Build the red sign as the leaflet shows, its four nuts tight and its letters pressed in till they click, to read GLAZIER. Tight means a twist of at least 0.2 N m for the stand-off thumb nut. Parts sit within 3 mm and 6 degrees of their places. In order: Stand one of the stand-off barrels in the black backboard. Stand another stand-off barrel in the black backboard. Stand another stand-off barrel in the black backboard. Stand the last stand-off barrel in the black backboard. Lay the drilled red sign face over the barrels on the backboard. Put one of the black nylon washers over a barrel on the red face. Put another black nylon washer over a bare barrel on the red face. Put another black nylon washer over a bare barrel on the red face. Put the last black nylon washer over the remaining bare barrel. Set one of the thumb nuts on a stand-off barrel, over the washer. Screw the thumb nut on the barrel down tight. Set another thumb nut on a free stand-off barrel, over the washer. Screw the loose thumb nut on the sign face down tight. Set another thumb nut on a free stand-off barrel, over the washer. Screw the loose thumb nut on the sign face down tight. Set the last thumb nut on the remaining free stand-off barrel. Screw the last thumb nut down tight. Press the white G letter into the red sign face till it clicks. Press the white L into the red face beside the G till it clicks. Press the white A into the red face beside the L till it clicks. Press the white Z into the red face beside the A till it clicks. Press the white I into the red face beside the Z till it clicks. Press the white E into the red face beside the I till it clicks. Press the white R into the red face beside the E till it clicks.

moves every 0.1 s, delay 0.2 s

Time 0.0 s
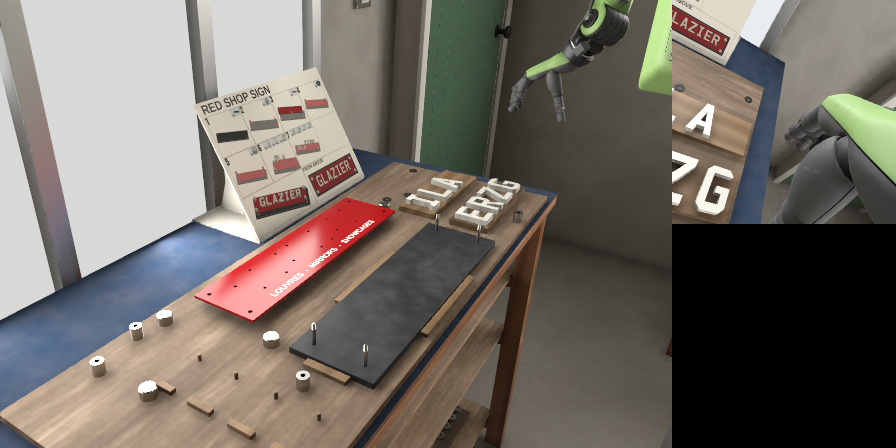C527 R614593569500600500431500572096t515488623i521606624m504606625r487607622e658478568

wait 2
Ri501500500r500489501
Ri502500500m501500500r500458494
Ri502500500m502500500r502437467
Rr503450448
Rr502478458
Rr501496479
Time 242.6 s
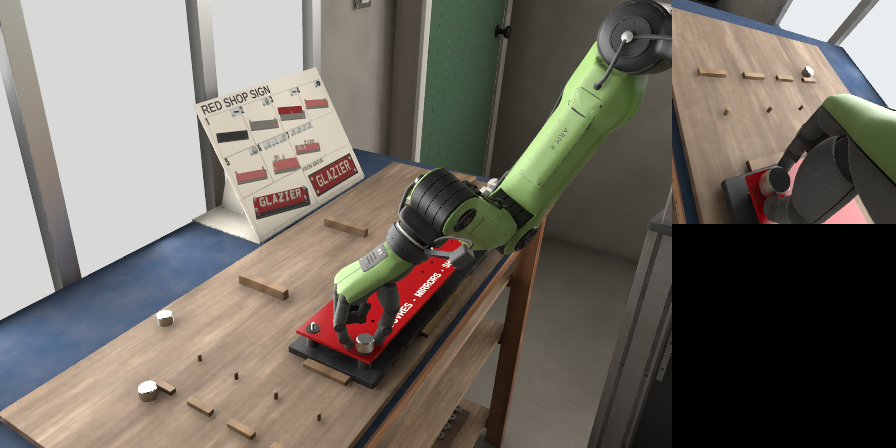C527 R511629413500600500401500483015t514525624i517567625m507544572r490542564e574612472

Rt492508500i508492500
Rt500510500i500491499
Rt507512499i494488497
Rt510512498i493487496
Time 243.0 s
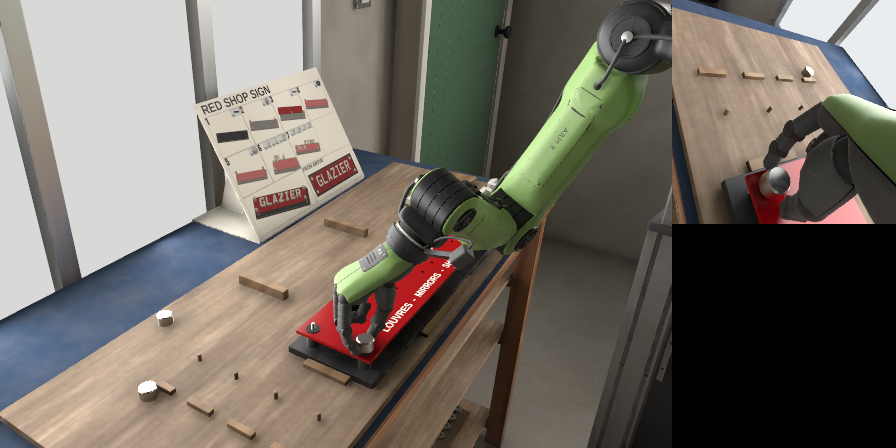C527 R511629413500600500401500483005t500532624i531560625m507544572r490542564e574612472

Rt510506499i494490497
hold
Rt510505499i494491496
Rt510506498i494490496
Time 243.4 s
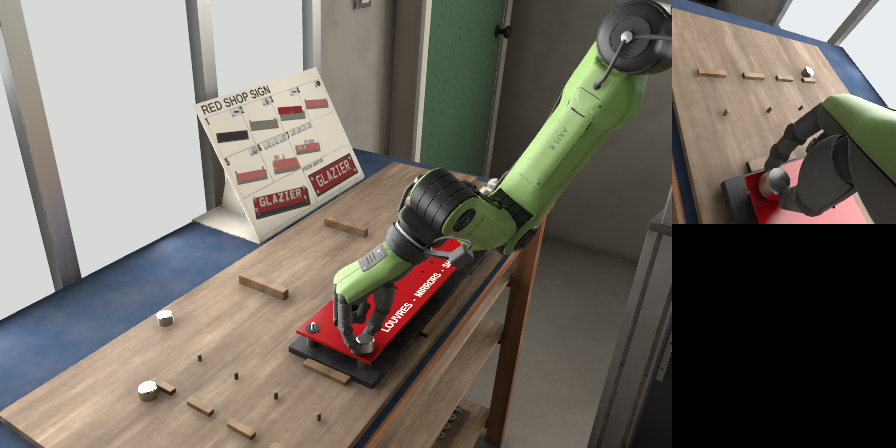C527 R511629413500600500401500483000t504537624i527559626m507544572r490542564e574612472

Rt511507497i494490495
Rt511508497i494490496
Rt511509497i495489496
Rt510510497i496490497
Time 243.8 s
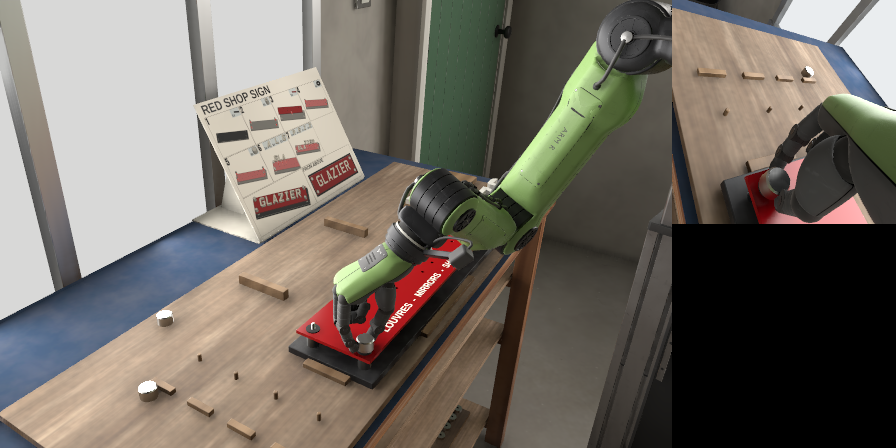C527 R511629413500600500401500483004t509533624i521560625m507544572r490542564e574612472

hold
Rt504497500i498504500
Rt503494500i499507500
Rt501494500i500507500
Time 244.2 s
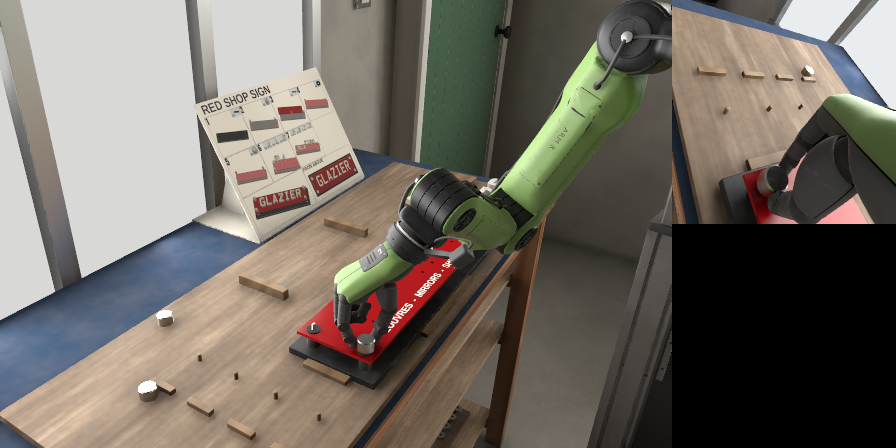C527 R511629413500600500401500483006t513531624i516560625m507544572r490542564e574612472

Rt496497500i505504500
Rt489502500i510499500
Rt486506500i513495500
Rt489508500i510493500
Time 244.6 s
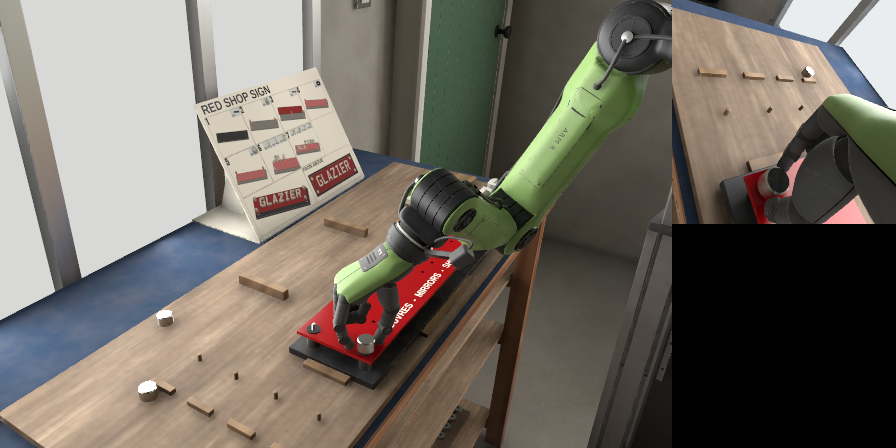C527 R511629413500600500401500483016t512525624i518567625m507544572r490542564e574612472

Rt497509500i503492500
Rt506511499i497489498
Rt510512498i493487496
Rt510507499i494490497
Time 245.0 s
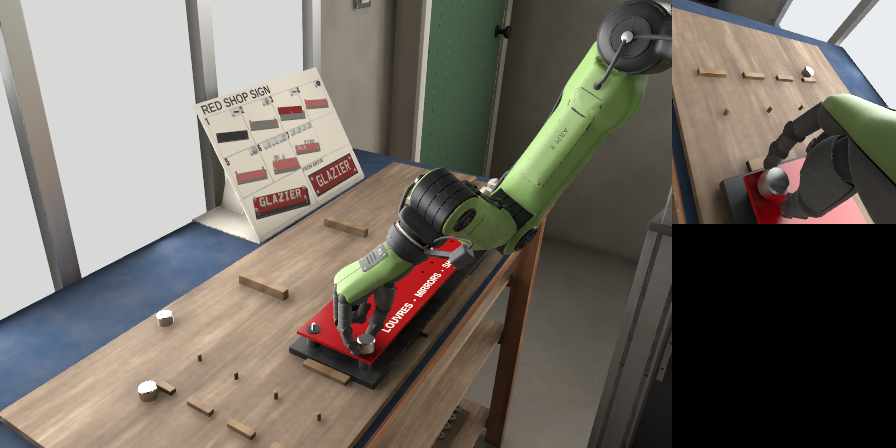C527 R511629413500600500401500483003t500534624i530559626m507544572r490542564e574612472

Rt509505500
Rt509505499i495491497
Rt510505498i495491496
Rt510506498i494490496
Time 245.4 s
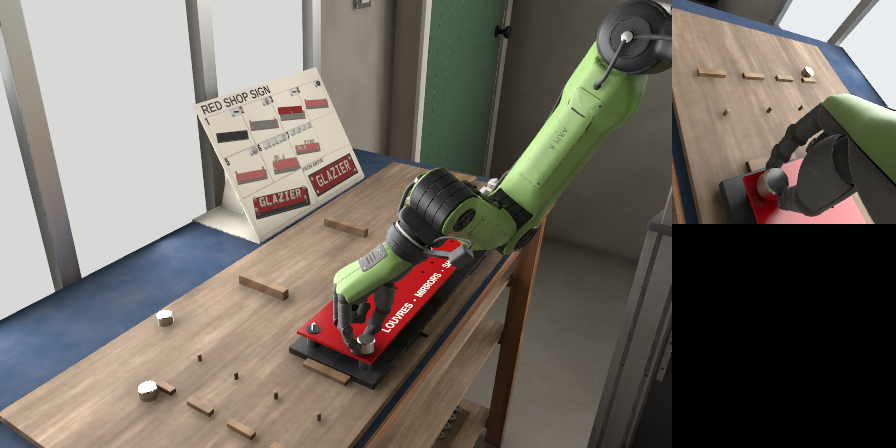C527 R511628413500600500401500483000t505536624i526559626m507544572r490542564e574612472

Rt510507497i494490495
Rt510509497i495490496
Rt511510496i497490496
hold
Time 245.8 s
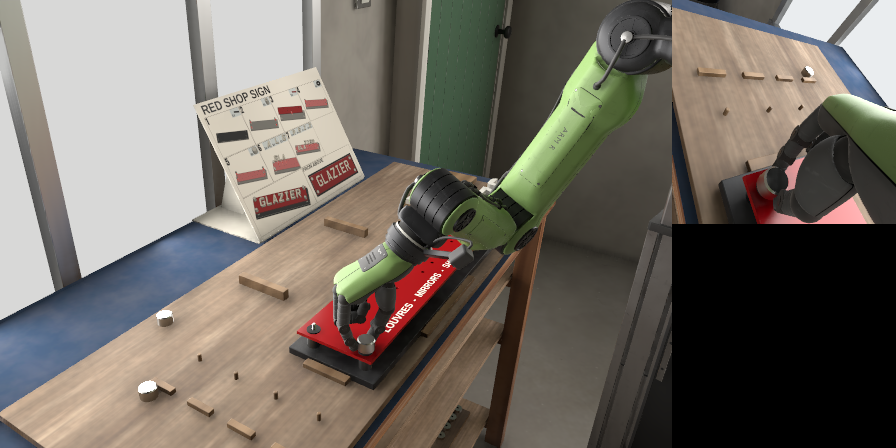C527 R511629413500600500401500483004t509533624i520560625m507544572r490542564e574612472

Rt505497500i498503500
Rt503494500i498507500
Rt503494500i499508500
Rt499496500i503505500
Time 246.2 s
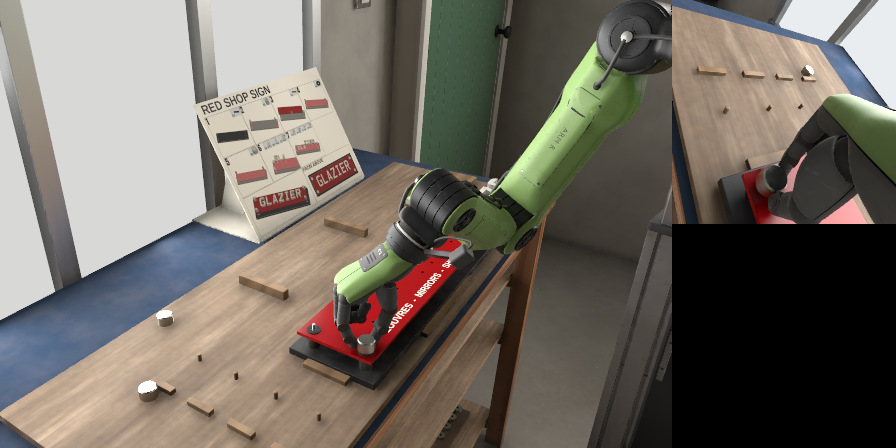C527 R511629413500600500401500483010t513529624i516562625m507544572r490542564e574612472

Rt492500500i509500500
Rt486504500i512496500
Rt487507500i512493500
Rt494508500i506493500
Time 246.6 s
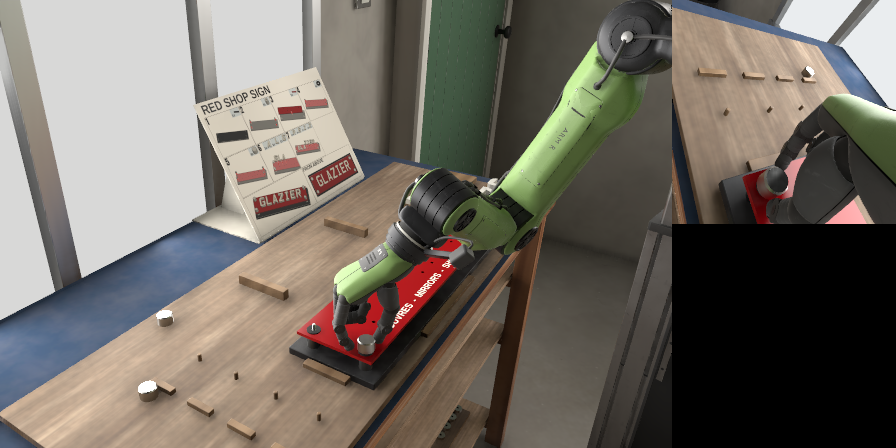C527 R511629413500600500401500483014t507526624i524566625m507544572r490542564e574612472

Rt503510500i499491499
Rt509512499i494488497
Rt509512498i493487496
Rt508505499i494490497
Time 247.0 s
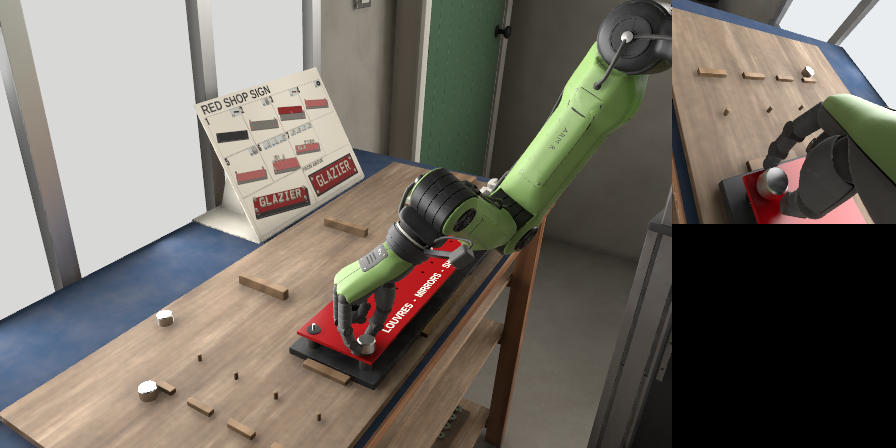C527 R511629413500600500401500483001t502536624i530559625m507544572r490542564e574612472

Rt508504499i494491497
Rt509504499
Rt509506498i494491496
Rt510507498i494491496
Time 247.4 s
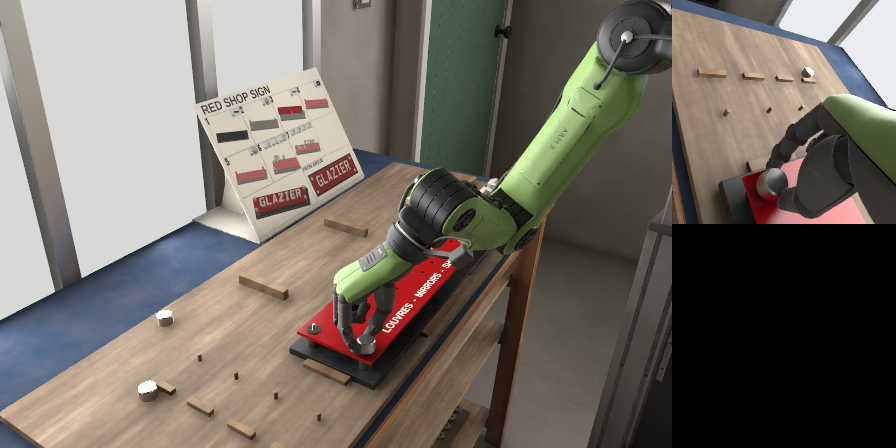C527 R511629413500600500401500483001t506536624i525559626m507544572r490542564e574612472

R501500500t510508497
Rt510509496i496490496
Rt510510496i497490496
Ri498490497
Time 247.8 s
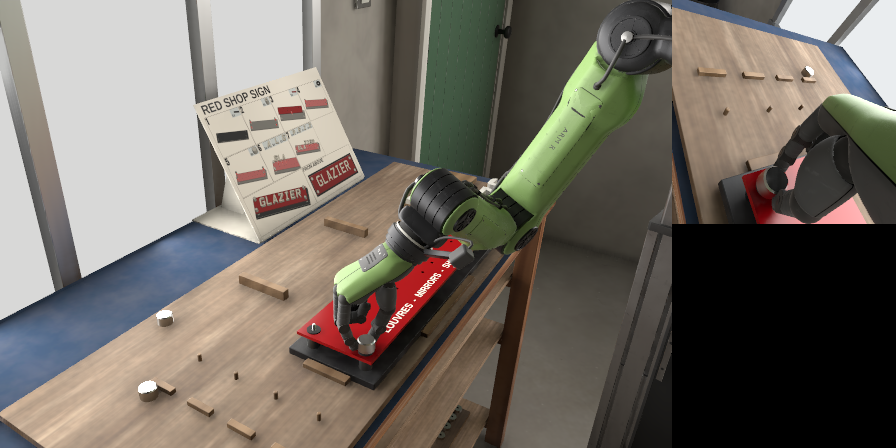C527 R511629413500600500401500483005t510532624i519560625m507544572r490542564e574612472

Rt503496501i498505501
Rt502494501i499508501
Rt501494500i501507500
Rt495498500i506504500
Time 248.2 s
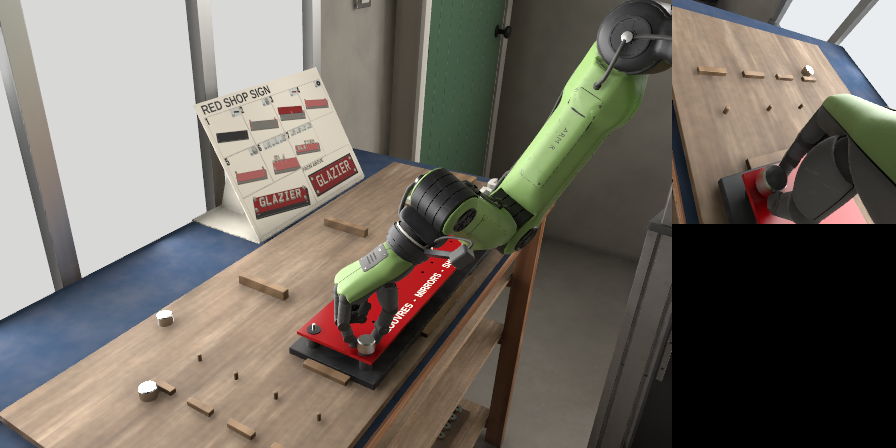C527 R511629413500600500401500483011t514528624i515563625m507544572r490542564e574612472

Rt489502500i512498500
Rt486506500i513494500
Rt491508500i509493500
Rt499509500i502492499
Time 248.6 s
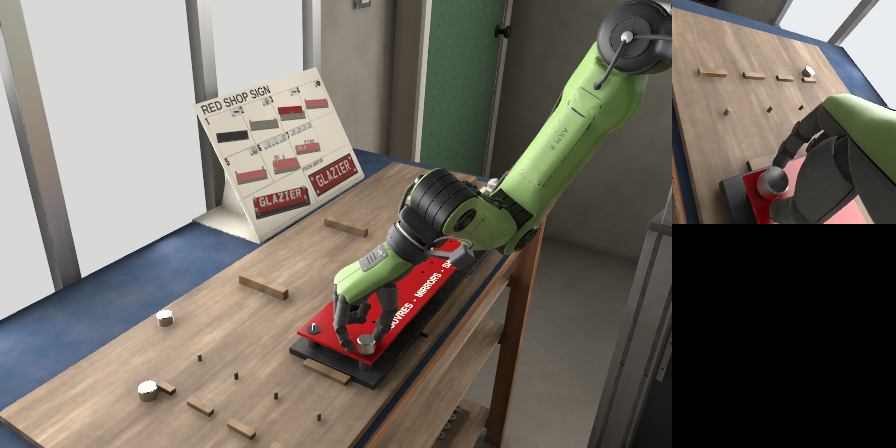C527 R511629413500600500401500483012t504528624i527564626m507544572r490542564e574612472

Rt506512499i495489498
Rt510512498i493487496
Rt510506499i494490497
hold
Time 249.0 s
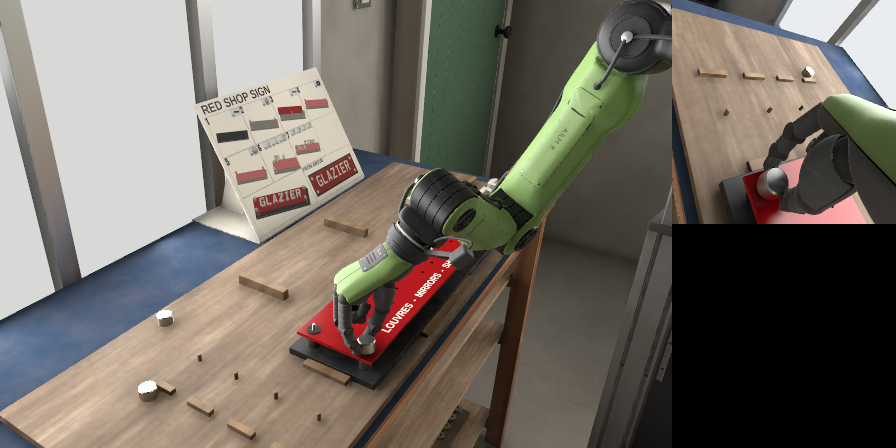C527 R511629413500600500401500483000t503538624i529558626m507544572r490542564e574612472

Rt509504499i494491496
Rt509505498
Rt510506498i494491496
Rt510507497i495490496
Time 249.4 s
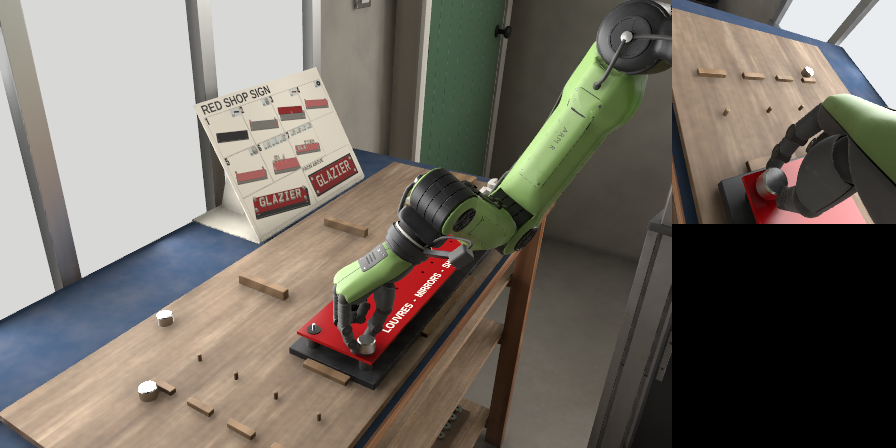C527 R511629413500600500401500483001t507535624i524559626m507544572r490542564e574612472

Rt511508497i495490496
Ri496490496
hold
Rt505497500i498504500
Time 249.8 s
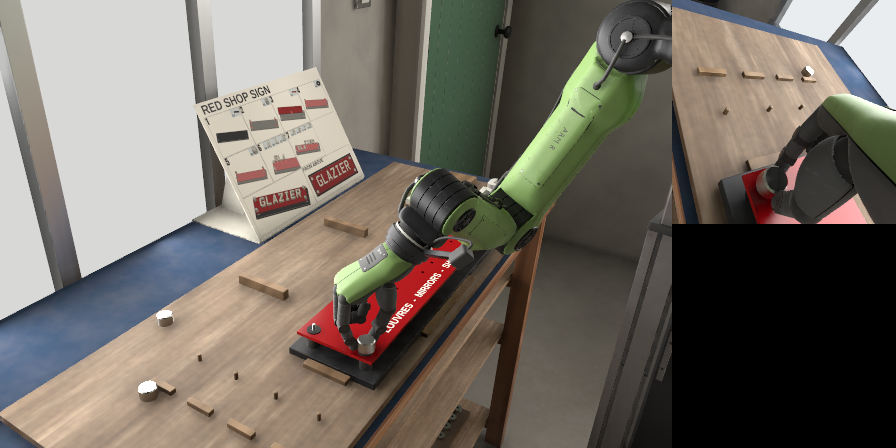C527 R511629413500600500401500483005t510532624i518560625m507544572r490542564e574612472

Rt504494500i499507500
Rt503494500i500508500
Rt497497500i504505501
Rt490501500i509500501
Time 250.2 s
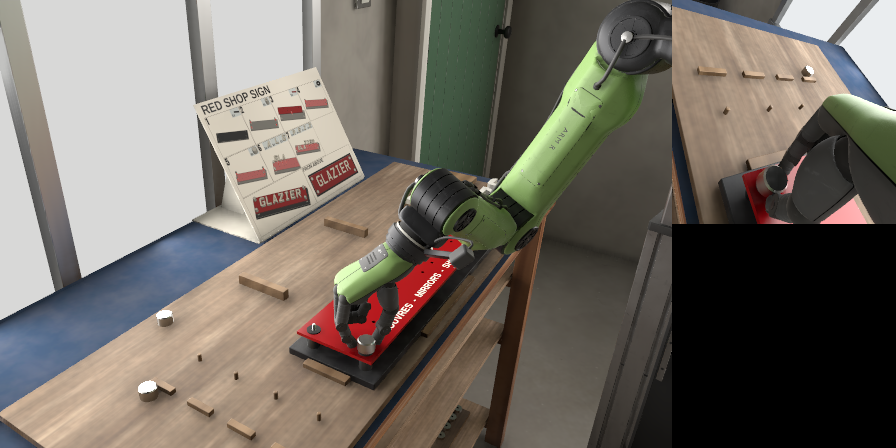C527 R511629413500600500401500483012t514527624i516564625m507544572r490542564e574612472

Rt486505500i513495500
Rt488507500i512493500
Rt496508500i505492499
Rt504511499i497490498
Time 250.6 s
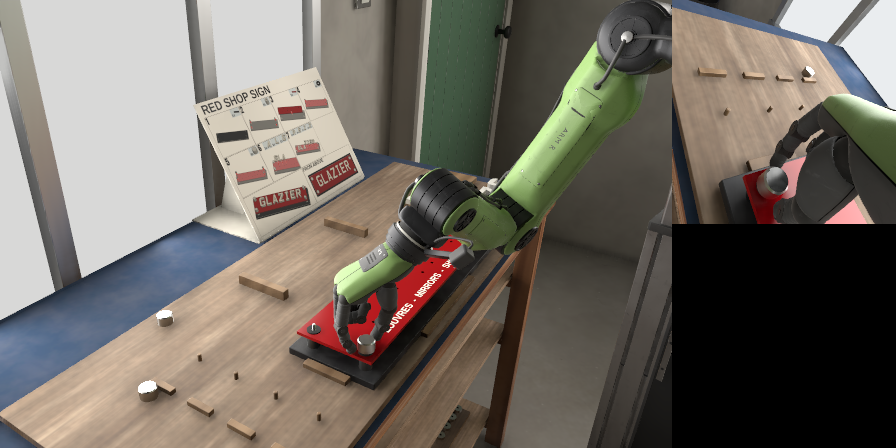C527 R511629413500600500401500483009t501529624i529563625m507544572r490542564e574612472

Rt509513499i493487497
Rt510508499i493489497
Rt509505500i495491497
Rt509504499i495491496
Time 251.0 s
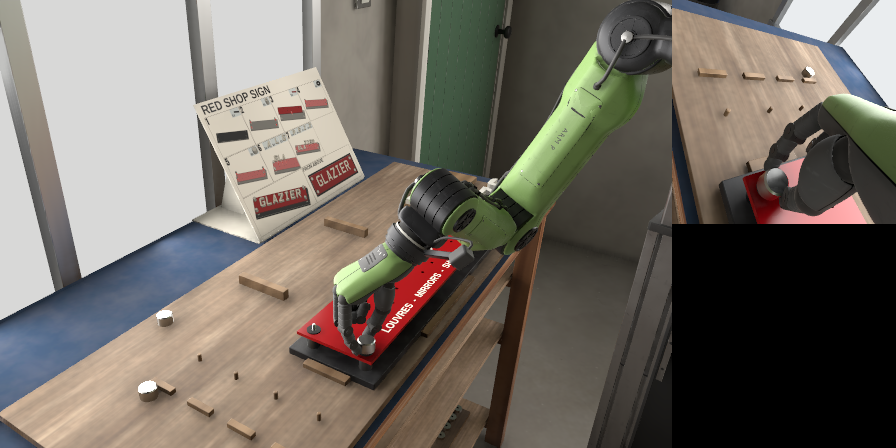C527 R511629413500600500401500483000t504538624i528558626m507544572r490542564e574612472

Rt509505498i494491496
Rt510506498
Rt510507497i494490496
Rt510508497i495490496
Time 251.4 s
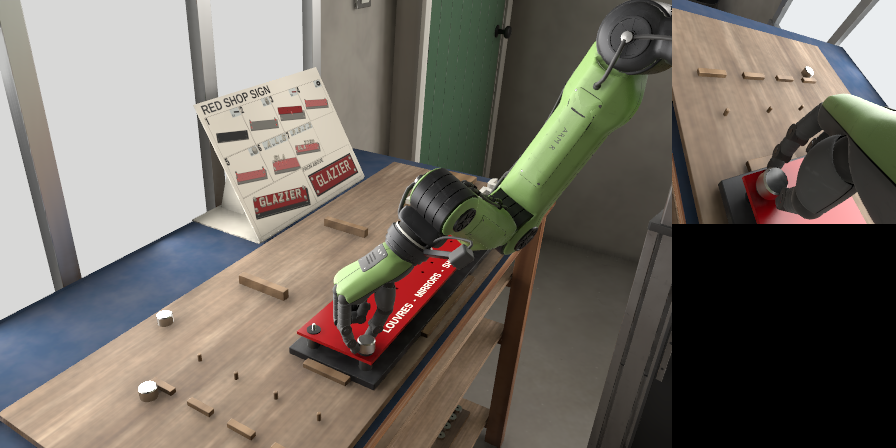C527 R511629413500600500401500483003t507534624i523560626m507544572r490542564e574612472

Rt510509497i496490496
Rt509510497i497490497
Rt504498500i497503500
Rt503495500i498506500
